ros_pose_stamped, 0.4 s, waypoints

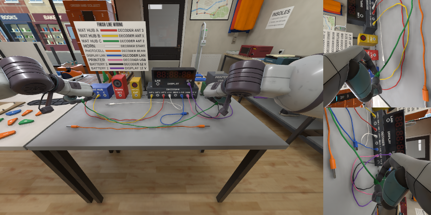R 735 -287 124, 37 -59 -72, 85 53 0, 0, tips 25 44 133, 28 72 136, 9 56 78. L 751 409 125, 47 52 -72, -71 70 5, 0, tips 24 -45 133, 27 -73 135, 9 -56 78. Base. Head 0 33. Camera 266 0 398, 84 0 -55, 0 -100 0
right_pose: {position: {x: 0.7351, y: -0.2872, z: 0.1237}, orientation: {x: 0.450, y: 0.811, z: -0.182, w: 0.328}}
right_gripper: {position: 0.0000}
right_thumb: {thumb_x: 0.0245, thumb_y: 0.0439, thumb_z: 0.1328}
right_index: {index_x: 0.0282, index_y: 0.0719, index_z: 0.1355}
right_middle: {middle_x: 0.0089, middle_y: 0.0559, middle_z: 0.0781}
left_pose: {position: {x: 0.7508, y: 0.4091, z: 0.1248}, orientation: {x: -0.348, y: 0.858, z: 0.165, w: 0.339}}
left_gripper: {position: 0.0000}
left_thumb: {thumb_x: 0.0238, thumb_y: -0.0447, thumb_z: 0.1328}
left_index: {index_x: 0.0267, index_y: -0.0730, index_z: 0.1355}
left_middle: {middle_x: 0.0085, middle_y: -0.0557, middle_z: 0.0781}
base: {forward: 0.0000, left: 0.0000, turn_left: 0.000}
head: {pan: 0.000, tilt: 0.577}

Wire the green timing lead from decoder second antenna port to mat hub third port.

right_pose: {position: {x: 0.7831, y: -0.1488, z: 0.1244}, orientation: {x: 0.273, y: 0.886, z: -0.135, w: 0.348}}
right_thumb: {thumb_x: 0.0263, thumb_y: 0.0564, thumb_z: 0.1268}
right_index: {index_x: 0.0294, index_y: 0.0578, index_z: 0.1284}
right_middle: {middle_x: 0.0089, middle_y: 0.0555, middle_z: 0.0782}
left_pose: {position: {x: 0.8203, y: 0.4531, z: 0.1186}, orientation: {x: -0.163, y: 0.915, z: 0.110, w: 0.352}}
left_thumb: {thumb_x: 0.0252, thumb_y: -0.0585, thumb_z: 0.1257}
left_index: {index_x: 0.0292, index_y: -0.0604, index_z: 0.1283}
left_middle: {middle_x: 0.0085, middle_y: -0.0553, middle_z: 0.0785}
